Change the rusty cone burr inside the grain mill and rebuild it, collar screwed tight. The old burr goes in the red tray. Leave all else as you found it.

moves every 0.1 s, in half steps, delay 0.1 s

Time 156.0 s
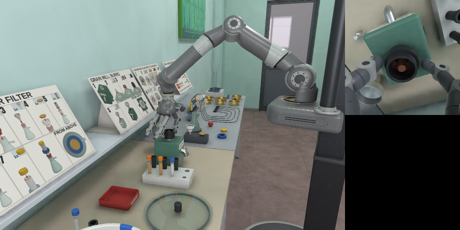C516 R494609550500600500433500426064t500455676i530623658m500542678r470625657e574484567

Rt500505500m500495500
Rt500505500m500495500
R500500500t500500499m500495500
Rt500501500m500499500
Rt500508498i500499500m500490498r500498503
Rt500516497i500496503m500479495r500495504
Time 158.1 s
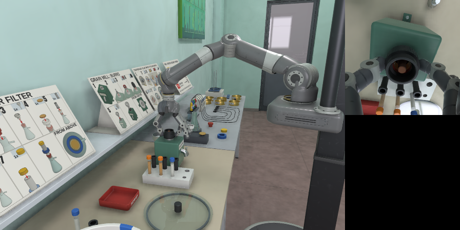C516 R494609550500600500599500484051t500461676i530603673m500536678r470596676e577503590

R499500503500398500500i500500499
R498500501500398500500i500498501e505550526
R498500501501398502500i500496502
R498500501500396500500i500495503e507550522
R498500501500396500500
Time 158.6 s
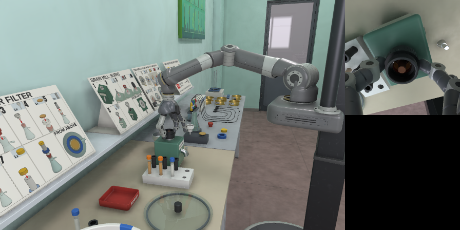C516 R494609550500600500558500581051t500461676i530601674m500536678r470594676e578516597

R498500501500398500500e502550513
R498500501500398500500
R498500501498398501500e502550511
R498498501500396500500
R498498501500396500500e501552504
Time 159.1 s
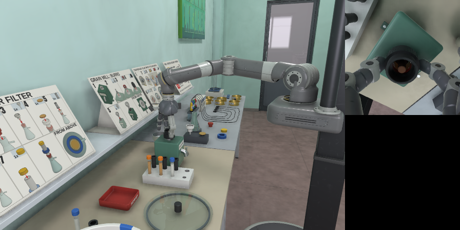C516 R494609550500600500462500593051t500461676i530598676m500535678r470594676e579530601

R497500499500398500500
R499500498500398500500
R499500498500398500500e498546497
R499500498500396500500e499556496
R499498498500396500500
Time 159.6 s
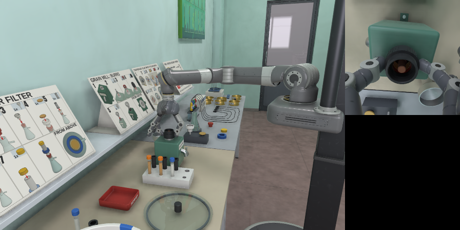C516 R494609550500600500402500517051t500461676i530598676m500535678r470594676e579544601

R499500498500396500500e500544493
R500500500500398500500t500517496m500476493e498548489
R502498499500398500500t500506499m500491498
R502500499501402502500t500499500m500501500e496542486
R500500500501436502500t500498500m500501500
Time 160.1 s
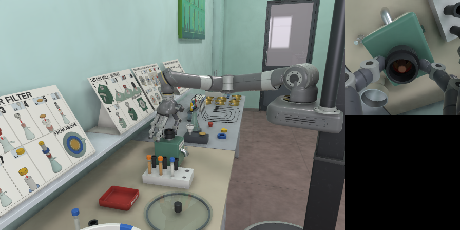C516 R494609550500600499433500426053t500460676i530598676m500537678r470594676e579556599

R499500498502482499500t500497500m500502500
R499500498502538499500t500496500m500503500
R500500500500584500500t500493500i500512493m500506500r500514493e499464510
R501498502500602500500i500515491r500520489
R500500500498604501500t500498500i500515490r500523485e502458511
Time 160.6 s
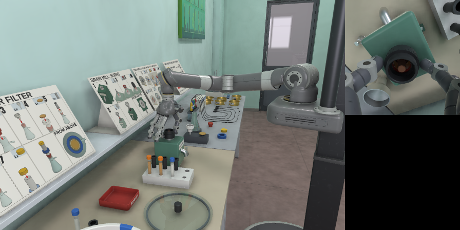C516 R494609550500600500417500444064t500455676i530604672m500542678r470602673e578556599

R500500500498604501500i500513491
R500500500497604499500i500512490r500511491e503456508
R499498503498604501500i500509492e501460504
R501498502498604501500i500506495r500504497
R501498502498604501500r500502498
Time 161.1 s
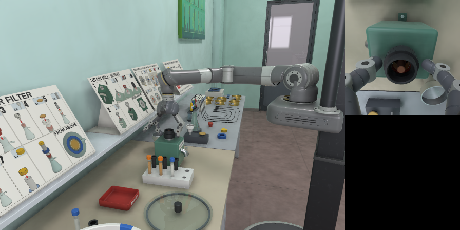C516 R494609550500600501409500542067t500453676i530622659m500544678r470623658e578543601

R500500500497602499500r500501499e499458498
R500500500499602498500e501464497
R500500500500604500500
R501498502500604500500e500450493
R503498501498602501500
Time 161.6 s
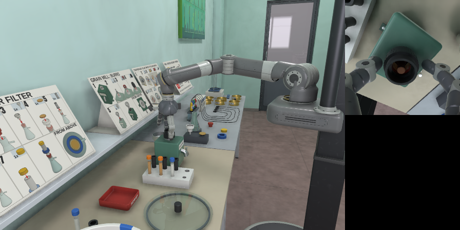C516 R494609551500600500488500599067t500453676i530625657m500544678r470624657e578529600

R502498499498602501500e501454490
R502498499500602500500
R502500499500604500500e496454483
R500498500500604500500
R500500500500602500500e497454478
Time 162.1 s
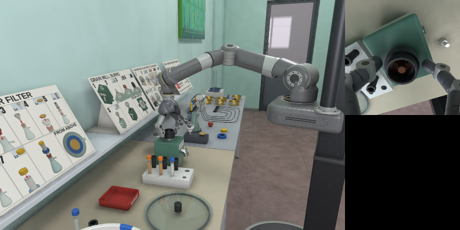C516 R494609550500600500578500562067t500453676i530625657m500544678r470624657e578515597

R502498499500602500500
R502500499499602498500e497456473
R500498500500602500500
R499500498500604500500e495460470
R501498497500604500500
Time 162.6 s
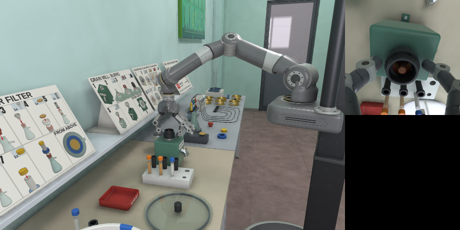C516 R494609550500600500594500467067t500453676i530625657m500544678r470624657e577502589

R502500499500602500500
R500500500500602500500
R500500500500602500500e494470466
R499498498500604500500
R500498500500604500500
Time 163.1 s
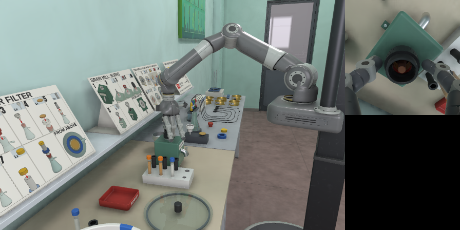C516 R494609550500600500521500402067t500453676i530625657m500544678r470624657e576491579

R499498498500602500500t500504500m500497500
R499500498498602501500t500505500m500495500
R498500501498598501500t500505500m500495500
R501498502499562498500t500505500m500495500
R502498499499520498500t500505500m500495500
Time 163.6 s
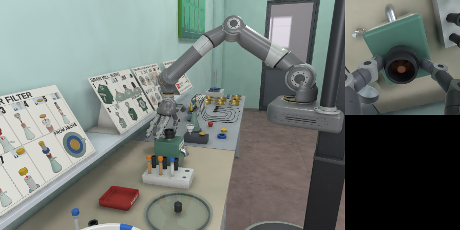C516 R494609550500600500432500426059t500458676i530625657m500540678r470624657e574484567

R500500500500502500500t500501500m500495500
R500500500t500499500m500495500
R500500500500494500500t500505499m500494499r500500501
R500500500500458500500t500513497i500496503m500484496r500495504e503512522
R501500502500416500500t500521495i500493506m500474492r500493506
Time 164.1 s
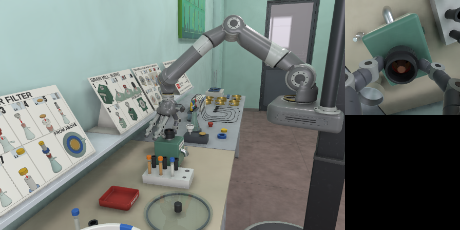C516 R494609550500600500434500425053t500459676i530625657m500535678r470624657e574483566

R501500502500398500500t500522495i500492506m500472491r500492506
R500498500500396500500t500521495i500492506m500470491r500492506
R500498500500396500500i500492506m500470490r500492506e507530543
R500498500501396502500i500492505r500492505
R501498502501398502500i500492505r500492505
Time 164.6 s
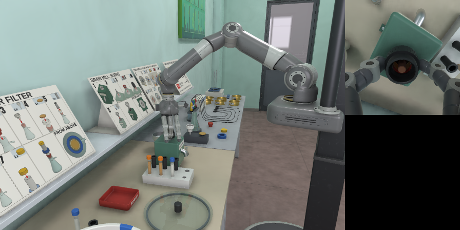C516 R494609550500600500526500403050t500461676i530613666m500535678r470612666e575490577

R500498500500398500500i500492505r500492505e508538541
R500500500500396500500i500492505r500492505
R501498502500396500500i500492505r500492505
R501498502501396502500i500493504r500492504e506542534
R500498500501396502500
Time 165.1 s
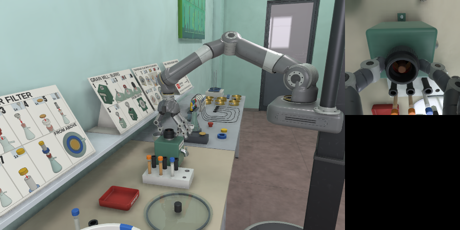C516 R494609550500600500596500471050t500461676i530600674m500535678r470600674e577501588

R501498502500396500500
R498498501500398500500r500498501e504548528
R498498501500398500500
R499498503498396501500e505546523
R498498501499396503500e504550521
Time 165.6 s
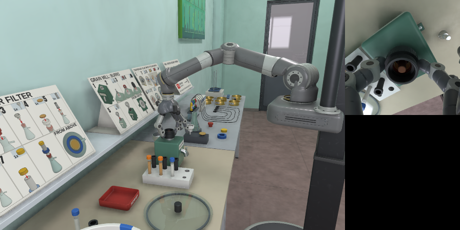C516 R494609550501600500575500566050t500461676i530597676m500535678r470595676e578514596

R498498501501398502500
R498498501500398500500e502550513
R498498501500396500500
R498498501500396500500e501548509
R498498501500396500500
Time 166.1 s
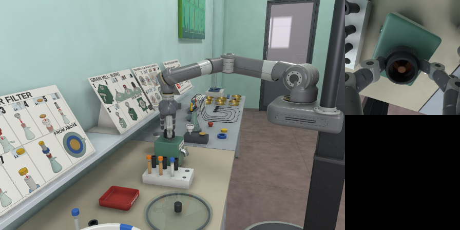C516 R494609550500600500483500599050t500461676i530597676m500535678r470595676e578527600

R498498501500396500500e501550504
R498498501500398500500
R500498500500396500500
R499498498500396500500e498552497
R500498500500396500500
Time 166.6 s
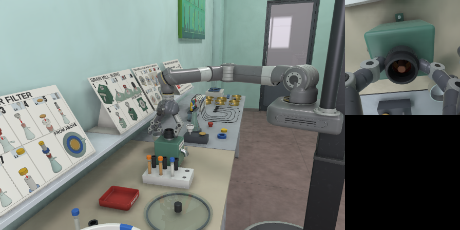C516 R494609550500600500407500537050t500461676i530597676m500535678r470595676e579540601

R500498500500396500500e497548492
R500498500500396500500
R500498500500398500500t500517496m500476493e498546489
R500498500501398502500t500506499m500491498
R500498500501400502500t500499500m500501500e497538488
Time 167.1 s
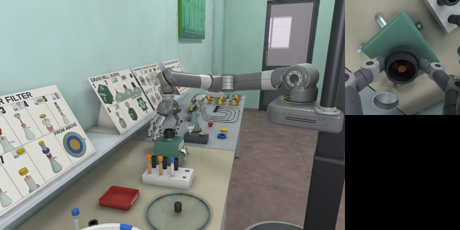C516 R494609550500600499419500441050t500461676i530597676m500535678r470595676e578555599

R500500500502436499500t500498500m500502500
R500500500502484499500t500497500m500502500
R501500497500538500500t500496500m500503500e497484502
R501500497500582500500t500493500i500512493m500507500r500513493
R500500500500600500500t500495500i500519488m500506500r500519489e499458510
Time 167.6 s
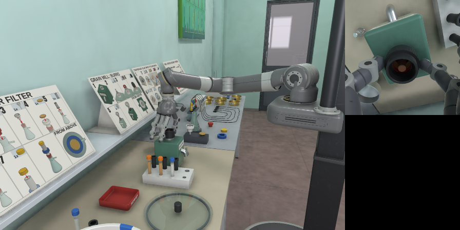C516 R494609550500600500430500428058t500457676i530598676m500539678r470595676e578559598

R500498500500602500500t500497500i500520487r500523486
R500500500498602501500i500515489m500501500r500517488e501456509
R499498503498602501500i500510492r500510492
R501500502498600501500r500504496e502456506
R500498500498600501500r500505496e503460505
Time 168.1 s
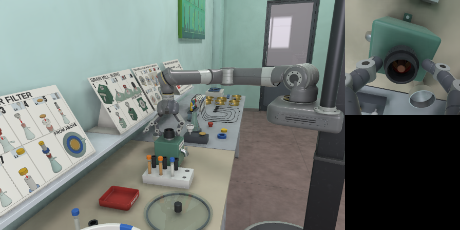C516 R494609550500600501402500520067t500454676i530622659m500544678r470620662e578545601

R502498499497602499500i500502498
R501498502497602499500i500501499e500458500
R501500502500602500500r500504496
R501500502500600500500e499456496
R500498500498600501500r500503497
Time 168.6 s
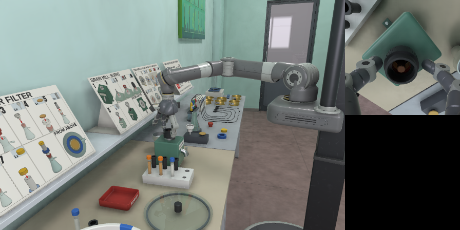C516 R494609551500600501464500593067t500454676i530624657m500544678r470622659e578532601

R500500500498602501500r500504496e500456493
R503498501500602500500
R503500501500600500500e498452487
R502498499500600500500
R500500500500600500500e498456482
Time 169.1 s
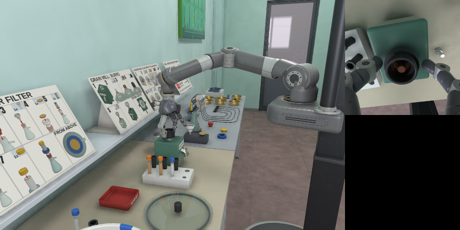C516 R494609551500600500559500581067t500454676i530624657m500544678r470622660e579519598

R500498500500600500500
R502500499500602500500
R501498497500602500500e499456477
R502498499500600500500
R500500500499600498500
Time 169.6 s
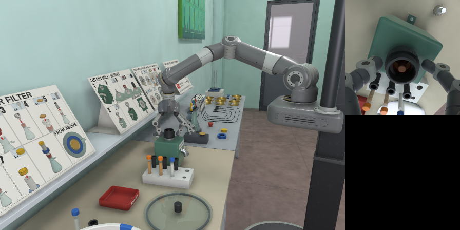C516 R494609550500600500600500494067t500454676i530624657m500544678r470622660e578506592

R500500500500602500500e496460469
R501498497500602500500
R500498500500600500500
R499498498500600500500
R499500498500600500500e494470466
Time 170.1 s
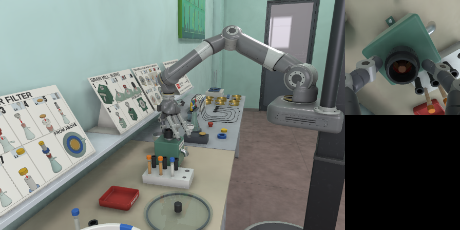C516 R494609550500600500549500413067t500454676i530624657m500544678r470622660e576494582

R500500500500600500500
R501500502500602500500t500504500m500497500r500503497
R500498500500602500500t500505500m500495500
R499498498500596500500t500505500m500495500
R500500500500560500500t500505500m500495500
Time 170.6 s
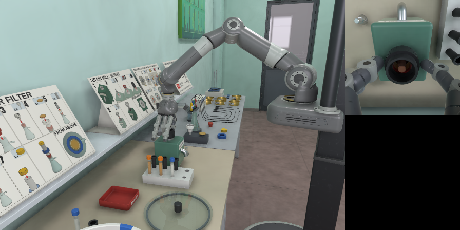C516 R494609550500600500454500411061t500457676i530624657m500541678r470621660e574486570

R500500500500520500500t500505500m500495500
R500500500t500501500m500495500
Rm500495500
R500500500500494500500t500507499i500498502m500490498r500503497
R500500500500458500500t500516496i500493506m500480494r500499501
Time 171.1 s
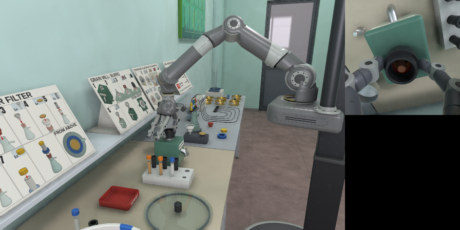C516 R494609550500600500439500421054t500459676i530624657m500536679r470621661e574484567

R501500502500418500500t500522494m500471490r500495504e508522541
R501498502500402500500i500492506r500493505
R501498502500398500500t500522495i500492506m500471491r500492506
R500498500500398500500t500521495i500492506r500492505
R500498500500398500500i500492505r500492505
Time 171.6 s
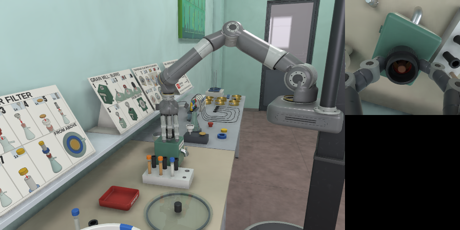C516 R494609550500600500517500401050t500461676i530614666m500535678r470612667e575489576

R501498502500398500500i500492505r500493504e508536541
R501498502500398500500i500492505m500470490r500492504
R501498502500400500500i500492505r500493504
R501498502500400500500r500493503e507540536
R501498502501398502500r500494503
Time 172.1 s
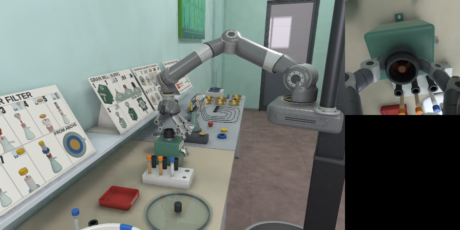C516 R494609550500600500592500460050t500461676i530602674m500535678r470600674e577499586

R501498502501398502500e506542532
R500498500500398500500
R498498501500398500500e503550527
R499498503500400500500
R499498503500400500500
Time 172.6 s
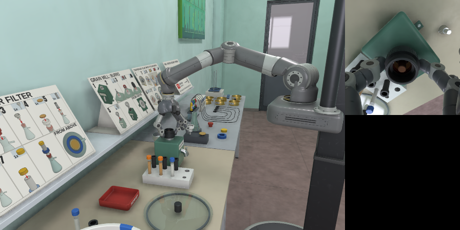C516 R494609550500600500583500556050t500461676i530600675m500535678r470595676e578512595

R498498501500398500500e502550518
R498498501500398500500
R498498501498400501500e505548516
R498498501499400503500
R498498501501398502500e501550509
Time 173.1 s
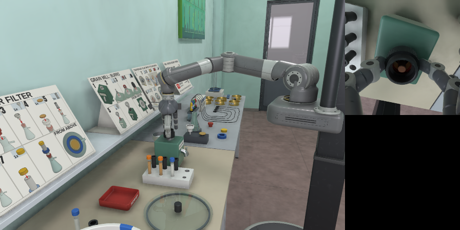C516 R494609550500600500498500600050t500461676i530600675m500535678r470595676e579526600

R498498501500398500500
R498498501500398500500e496546501
R498498501500398500500
R499498498500398500500e499548498
R499498498501400502500
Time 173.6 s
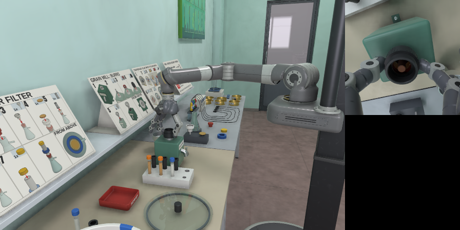C516 R494609550500600499415500553050t500461676i530600675m500535678r470595676e579539601

R499498498501398502500e496546493
R500498500502398499500
R500498500502398499500e495544489
R500498500500398500500
R500498500500398500500e496544486
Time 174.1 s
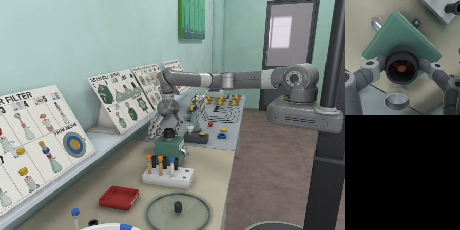C516 R494609550500600500410500457050t500461676i530600675m500535678r470595676e578552600

R500498500501402502500
R500496500501438502500
R502494499502480499500
hold
hold
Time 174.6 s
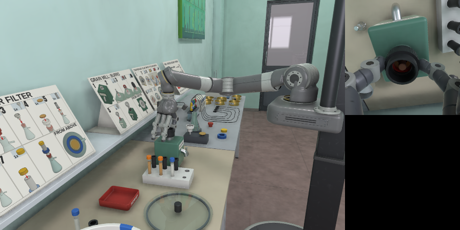C516 R494607550500600500448500415050t500461676i530599675m500535678r470595676e578559598

hold
hold
R500480500e497492499
R502460499500506500500
R513454494500534500500
R527458487500564500500e514436524
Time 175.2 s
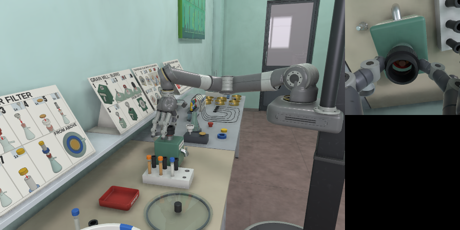C516 R494603550500600500446500416050t500461676i530599675m500535678r470595676e578556598

R546468482500580500500e525434531
R563476475500588500500
R575486472497590499500e538430532
R582498472497588499500e541442530
R585508473499588498500e541442526
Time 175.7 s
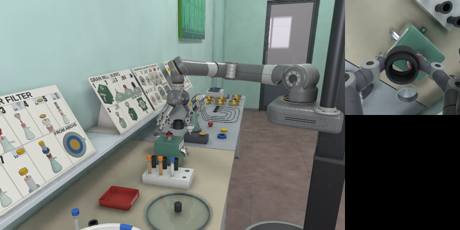C516 R508595545499600501403499476050t500461676i530599675m500535678r470595676e585537606

R586516470499590498500e536444519
R582530468496590498500e534454516
R576542469497590499500e529458512
R568556472497590499500e517470503
R555570474497586499500e506486501
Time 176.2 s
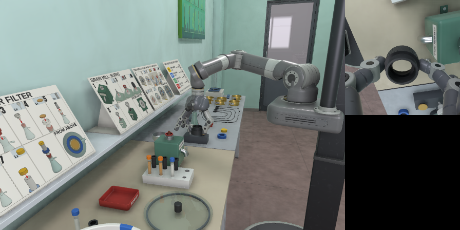C516 R531602537499600501420499560050t500461676i530599675m500535678r470595676e594522611

R539584479497580499500e489510495
R523598485497572499500e482528495
R513602487497562499500e476542492
R504594492500546500500e476550492
R501582497501532502500e486554497
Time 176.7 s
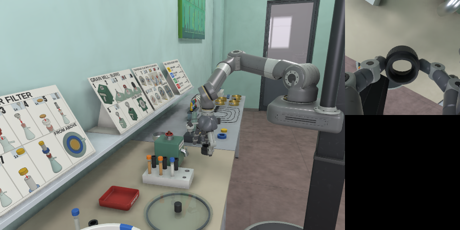C516 R541627531501600500482500598050t500461676i530599675m500535678r470595676e591525610

R499566498499522503500e492544498
R500546500498512501500e493528497
R500528500e497518499
R500518500t500513497m500482495e500516500
R500512500t500502500m500497500e500512500
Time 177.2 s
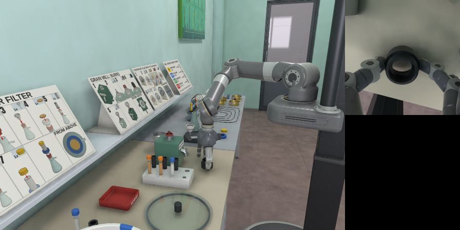C516 R541644531500600500500500600050t500461676i530599675m500535678r470595676e588536609

R500506500t500499500m500501500
Rt500497500m500502500
Rt500496500m500502500
Rt500494500i500505497m500506500r500505497
Rt500491500i500514491m500510500r500517491
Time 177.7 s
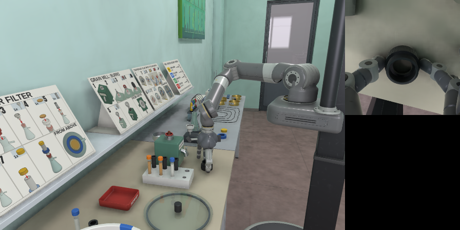C516 R541645531500600500500500600057t500458676i530600675m500539678r470595676e588537609

Rt500493500i500515491m500508500r500519489
Ri500515490r500517489
Ri500512490r500511491
R500496500i500508493r500510492
R500484500i500506495r500507494
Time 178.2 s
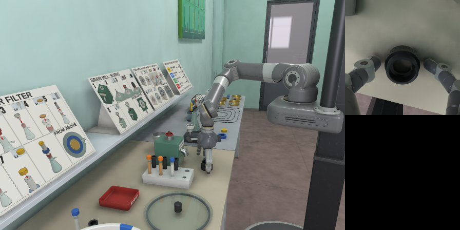C516 R541645531500600500500500600073t500451676i530619661m500547678r470618662e588537609

R502474499i500504497
R503470501
R495468503501504502500r500501499e508482504
R486464504501508504500
R478454507499510506500t500505500m500495500
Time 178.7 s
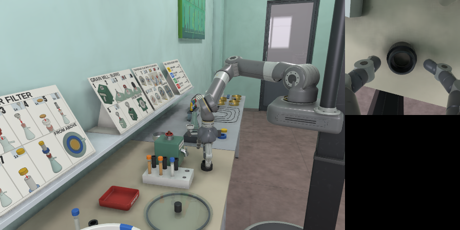C516 R540638531499600500502500600073t500450676i530625657m500547678r470624657e589532609

R467438512500514507500
R458430516501518509500t500505500m500495500e508450497
R452426517502518511500t500505500m500495500e512452500
R448428522502518511500t500502499m500496499e508456495
R441436527503520512500t500507499i500497502m500489498r500496504e508456495
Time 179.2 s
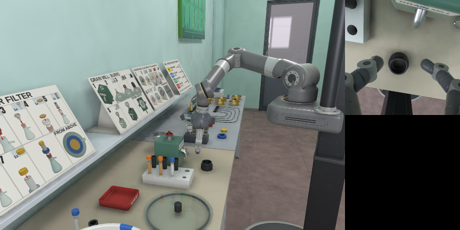C516 R529619535490599502517500599061t500456676i530625657m500541678r470624657e592520609

R435446528504520514500t500502500i500500499m500497500r500501500e502466492
R430458532504520514500t500507499i500498501m500490499r500496503e495478489
R427468534504520514500t500499500i500503498m500504501r500501498e490486488
R422478534503518512500r500503497e484494487
R427488531505514511500t500504501m500497501r500506495e478500485
